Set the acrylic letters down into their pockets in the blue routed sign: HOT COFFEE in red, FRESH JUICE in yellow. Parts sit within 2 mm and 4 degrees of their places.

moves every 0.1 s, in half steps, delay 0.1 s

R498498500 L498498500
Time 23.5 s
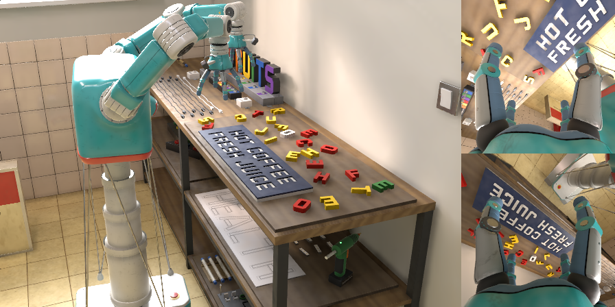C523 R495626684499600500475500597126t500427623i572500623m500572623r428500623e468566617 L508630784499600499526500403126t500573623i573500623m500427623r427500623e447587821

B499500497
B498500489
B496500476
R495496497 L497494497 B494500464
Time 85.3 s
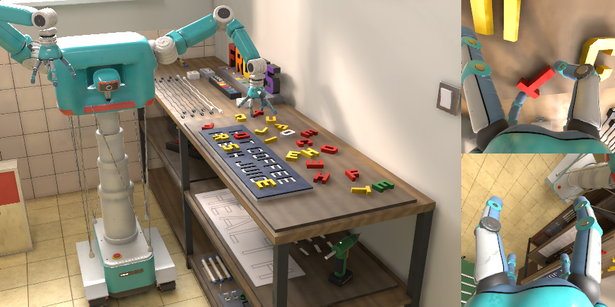C523 R341626728500600501593500536126t500427623i572500623m500572623r428500623e272567748 L531699841500600499447500415067t500540623i597500608m500460623r404500609e493599883

hold
Lr498500498
Lt500497500m500504500
Lt500495500m500506500
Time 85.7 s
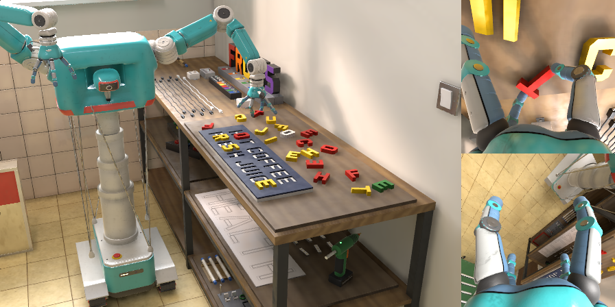C523 R341626728500600501593500536126t500427623i572500623m500572623r428500623e272567748 L531699841500600499447500415058t500535623i598500607m500464623r403500607e493599883

Lt500493500m500508500
Lt500492500m500510500
L500498500t500491499m500512499
Lt500491498m500514497
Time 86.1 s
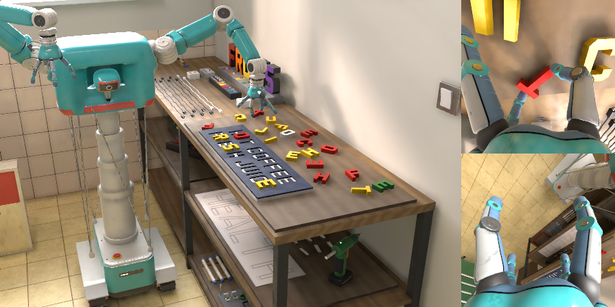C523 R341626728500600501593500536126t500427623i572500623m500572623r428500623e272567748 L531698841500600499447500415056t500534624i599500606m500465624r402500606e493599883

Lt500491497m500515496
hold
hold
hold
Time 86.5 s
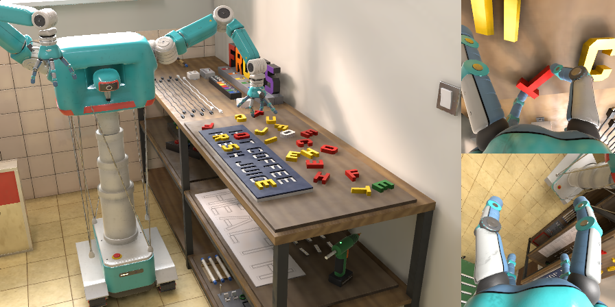C523 R341626728500600501593500536126t500427623i572500623m500572623r428500623e272567748 L531698841500600500447500415055t500534624i599500606m500465624r402500606e493599883

hold
L500492500
L500482500
L498468500500502500500
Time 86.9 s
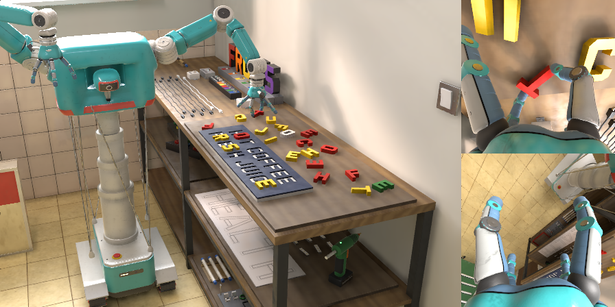C523 R341626728500600501593500536126t500427623i572500623m500572623r428500623e272567748 L531698841500600500447500415055t500534624i599500606m500465624r402500606e493599883

L498460493
L494460474500506500500
L491464446500510500500
L488478416500516500500
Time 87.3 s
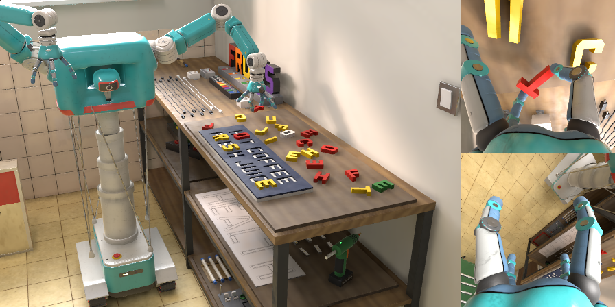C523 R341626728500600501593500536126t500427623i572500623m500572623r428500623e272567748 L530691838500600500445500417055t500534624i599500606m500465624r402500606e491598885

L486490395500522500500
L482496386500524500500
L482496386500524500500
L482496386499524498500
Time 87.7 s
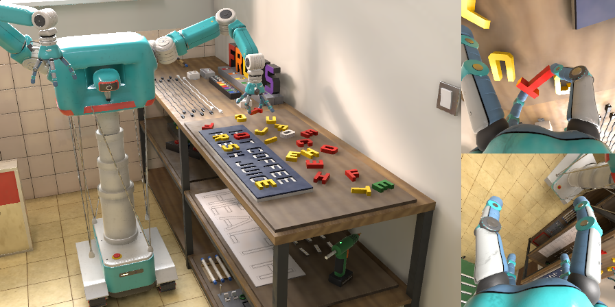C523 R342626728500600501593500536126t500427623i572500623m500572623r428500623e272567748 L527688817500600500433500426055t500534624i599500606m500465624r402500606e498602875

L482496384499522498500e530526415
L482496384498522500500e524522407
L482496384498524500500
L482496386500524500500
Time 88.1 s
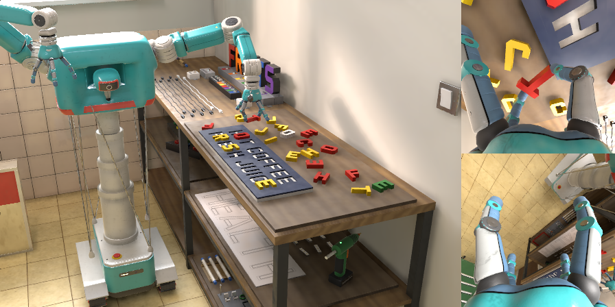C523 R342626728500600501593500536126t500427623i572500623m500572623r428500623e272567748 L523688788500600499420499440055t500534624i599500606m500465624r402500606e506609851

L482496386500524500500
L481498390498522500500
L483500397498520500500
L487506416499518498500
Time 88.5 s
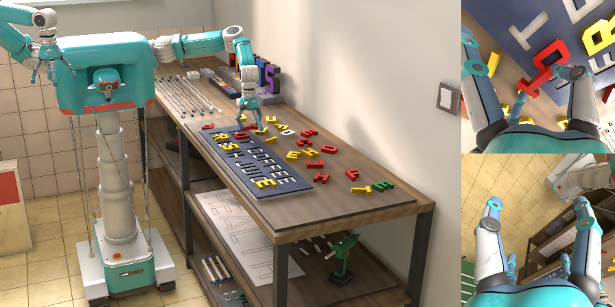C523 R342626728500600501593500536126t500427623i572500623m500572623r428500623e272567748 L520688766499600499412499453055t500534624i599500606m500465624r402500606e506614835

L489514437499514498500
L493514463500508500500
L498510485
L499504496
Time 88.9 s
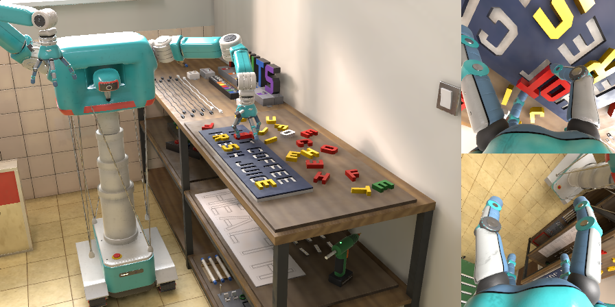C523 R341626728500600501593500536126t500427623i572500623m500572623r428500623e272567748 L518691751499600499407499463055t500534624i599500606m500465624r402500606e503619821

L500500500498500500500
hold
hold
hold
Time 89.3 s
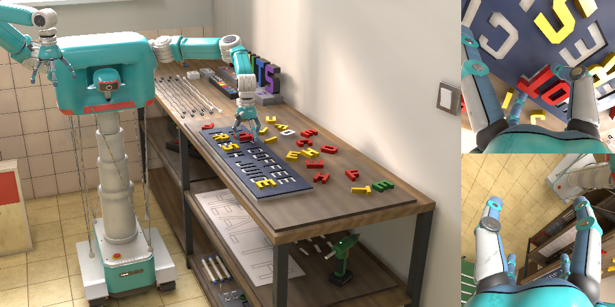C523 R341626728500600501593500536126t500427623i572500623m500572623r428500623e272567748 L518692750499600498407499463055t500534624i599500606m500465624r402500606e503620820

hold
hold
L501496504
hold
hold
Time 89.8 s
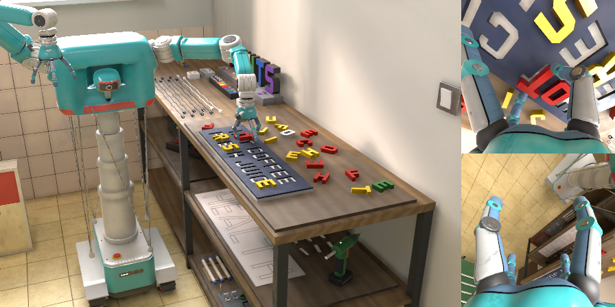C523 R342626728500600501593500536126t500427623i572500623m500572623r428500623e272567748 L518692751499600498407499463055t500534624i599500606m500465624r402500606e503619820

hold
hold
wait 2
L498500501502502500500
L498502500
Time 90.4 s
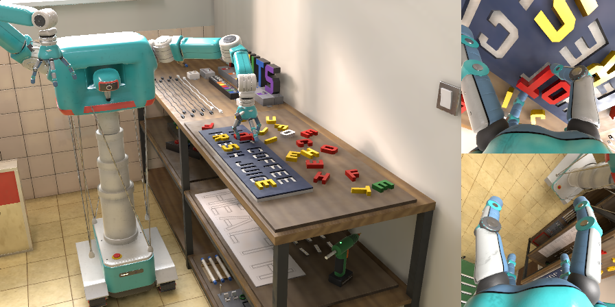C523 R342626728500600501593500536126t500427623i572500623m500572623r428500623e272567748 L518693751499600499407499464055t500534624i599500606m500465624r402500606e503620820

L498504500502500499500
L500506502
L500506502
L500506502
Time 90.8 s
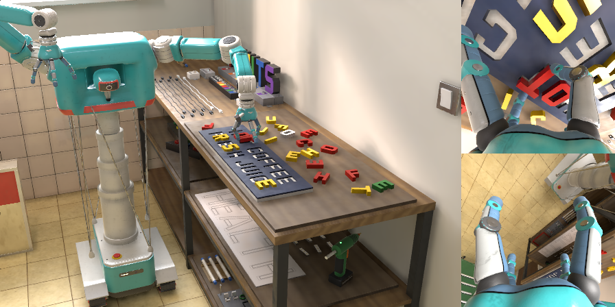C523 R341626728500600501593500536126t500427623i572500623m500572623r428500623e272567748 L518694751500600500407500463055t500534624i599500606m500465624r402500606e502620819

L498504500
L498504500
L500504502
L500504502
